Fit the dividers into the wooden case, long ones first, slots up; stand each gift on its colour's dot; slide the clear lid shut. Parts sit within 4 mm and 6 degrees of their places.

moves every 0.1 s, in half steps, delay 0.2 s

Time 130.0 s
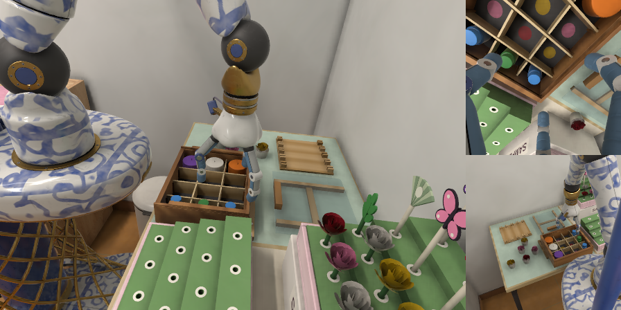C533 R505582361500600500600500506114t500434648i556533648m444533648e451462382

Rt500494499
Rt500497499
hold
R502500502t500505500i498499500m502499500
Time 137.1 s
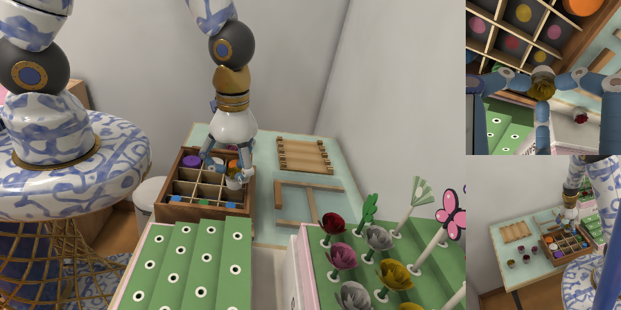C533 R506583365510600499599490490032t500476632i520511633m478512632e448461384

R498544500
R498540500
R498534500502500498500
R498528502e522512500
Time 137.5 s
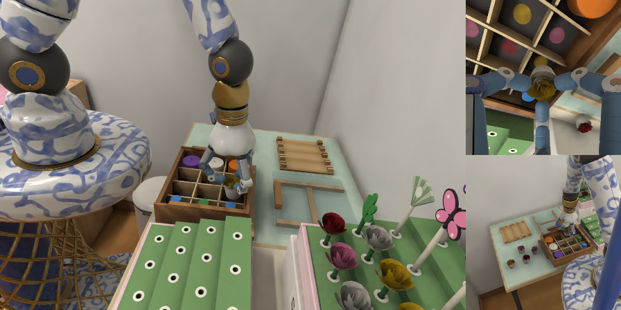C533 R506591365510600499599490490032t500476632i520511632m478511632e454464384

R500520500t500503499i494497497m505497497e518510503
R500510500t500501500i498499499m502499499e510506502
R500502500t500499500i501500500m499500500e502502498
Ri501501500m499501500e500500498
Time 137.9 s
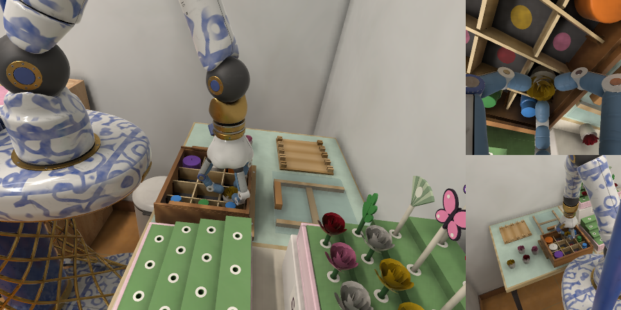C533 R506597366510599500599490490032t500476632i520511632m478511632e459467384

Rt500498500i502501500m498502500
Rt500498500i502502500
Ri502502500m499501500
Rm500501500
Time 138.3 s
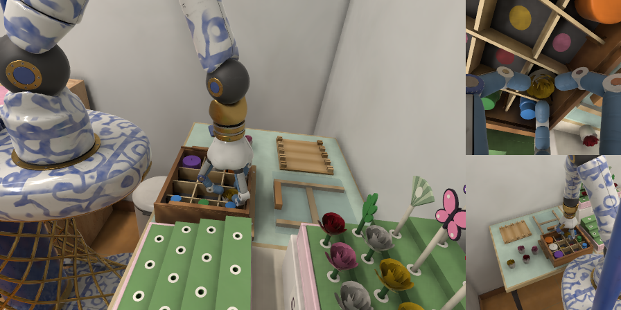C533 R506597366510599500599490490034t500475632i521511633m477512632e459467384

hold
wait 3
R500476500
R501456504t500497500i502502500m498501500
R506458527500500502500t500496500i504502500m497502500
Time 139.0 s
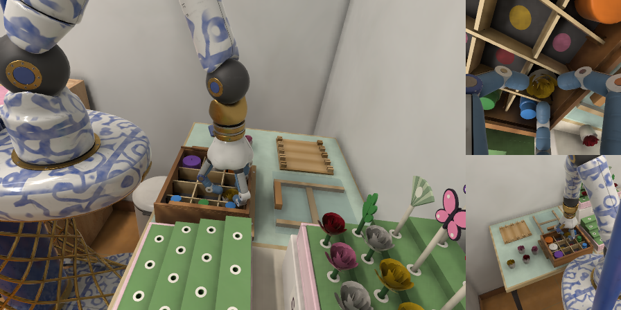C533 R506597366510599500599490490038t500473632i523513633m476513633e459467383

R511474556
R515486583499502504500
R517492600501502504500
R518496606501502506500
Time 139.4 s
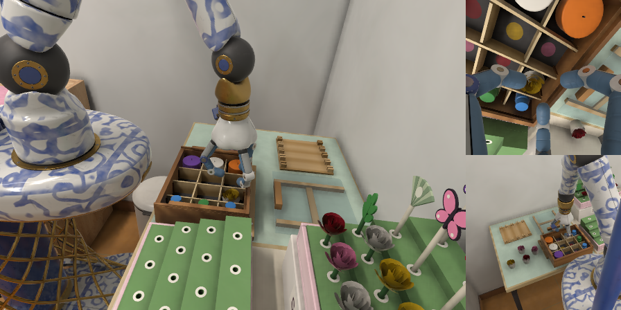C533 R507589373509600500599491490045t500470632i526515633m474515633e453464388

R520498606501502504500
R519500608501502504500
R520500606501502504500
R520502606501502504500
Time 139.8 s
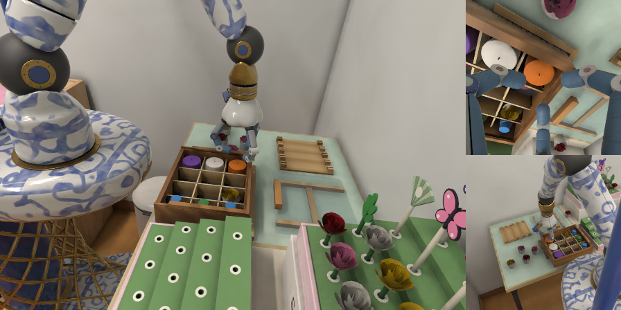C533 R511588396505600499599495488045t500469632i527515633m473515633e452466399

R518504604501502504500e504530553
R517506598503502505500e504532549
R515508585
R512510565502502502500
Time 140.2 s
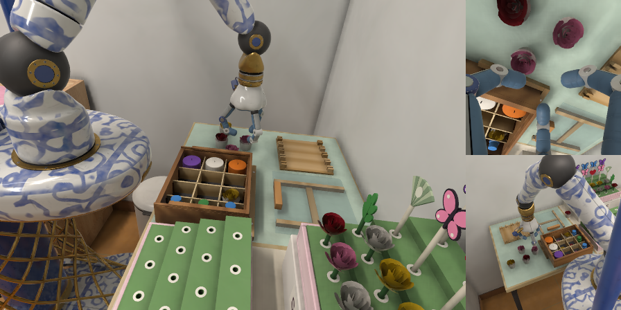C533 R514589415502600499599498487045t500469632i527515633m473515633e453472410

R507514546
R504510523
hold
R500500500
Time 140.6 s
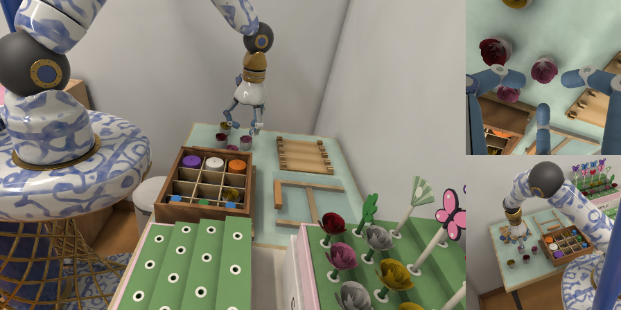C533 R517591431500600500599500485045t500469632i527515633m473515633e455478418

hold
hold
hold
R498518500497500504500
R497536504495500505500t500501500i497499500m502499500
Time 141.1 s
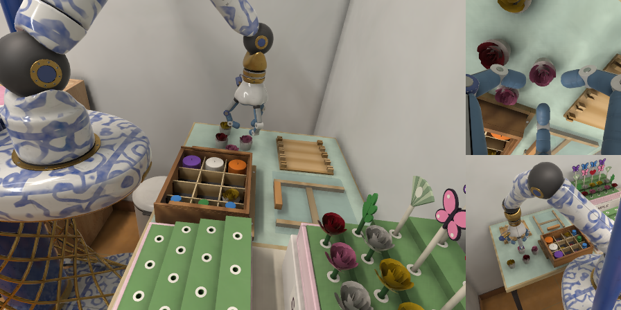C533 R517592431500600500599500485045t500469632i527515633m473515633e455479418

R499540504495500503500t500503500i495498500m504498500
R500534500
R500520498t500505500i496497500m504498500
Rt500505501i496497500m502499500
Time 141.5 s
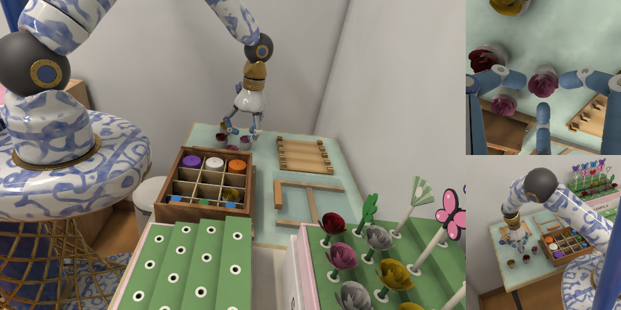C533 R517598432498600497599502486040t500471632i524514633m476514633e457483421

Ri496497500m499500500
Rt500500501i500500499
Rt500500499i497498498m504498499
Rt500502498i495497497m506497498
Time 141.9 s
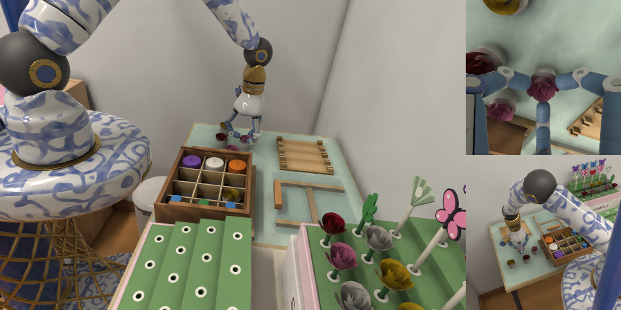C533 R517600432498600497599502485034t500476633i521512633m477513633e458484421

R500498500t500501498i497498498m504498498
R500494500i497498499
R500490500t500502499i497499499m503498499
R500476500t500503499i496498499m505497499
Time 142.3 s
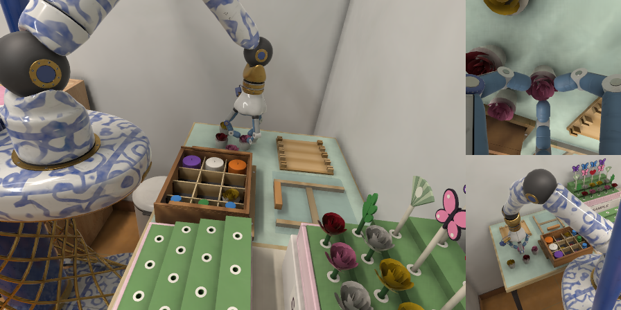C533 R517600432498600497599502485032t500475632i520511632m479512632e458484421

R500462500m505497498
R500448500i496497498
R499438496t500504498
R495440479
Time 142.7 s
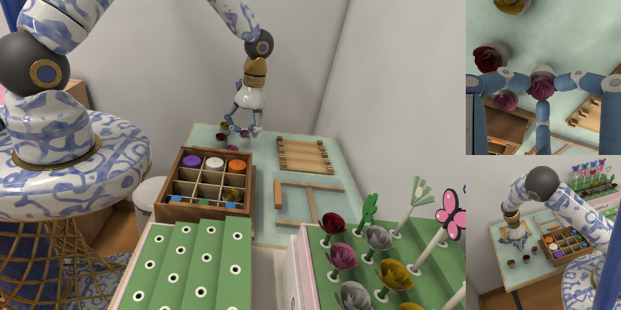C533 R517594432498600498599502485031t500476632i519511632m479512633e457481420

R493448456500498498500
R487462427501498494500i495496497m506497496
R481474404501498494500e473458453
R479486391499496494500m506496496
